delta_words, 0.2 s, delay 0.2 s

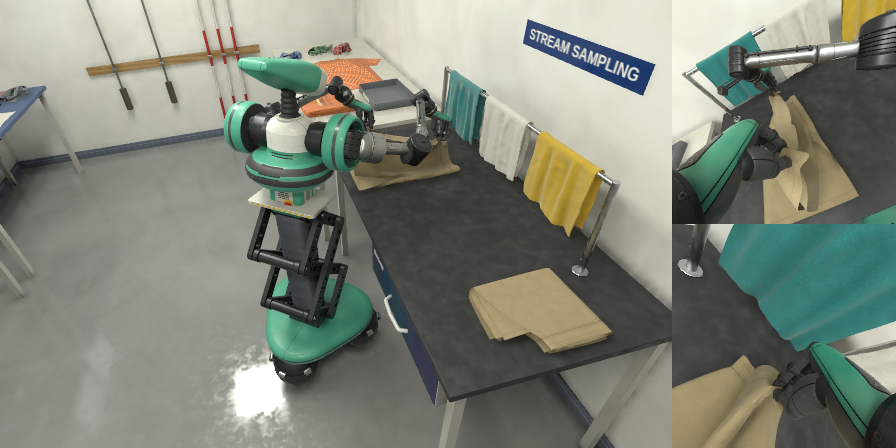R 415 886 1705, 5 98 -20, 96 1 29, 0, tips 16 34 123, 22 47 125, 3 46 125, -12 46 122, -27 49 109. L 70 783 1622, 5 98 -20, -97 0 -26, 0, tips 15 -47 124, 19 -63 125, 4 -60 127, -12 -55 123, -27 -55 109. Base. Camera 1830, -4 62 78, 100 7 0

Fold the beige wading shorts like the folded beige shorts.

R right 3 up 7 near 14 tipnear 1 cw 1 tipright 1t505537480i497479488m503490494r500500500l500500500 L right 8 up 7 near 28 tipnear 2 tipright 1t506461476i500522491m501515493r500502499l500500500 B500500500
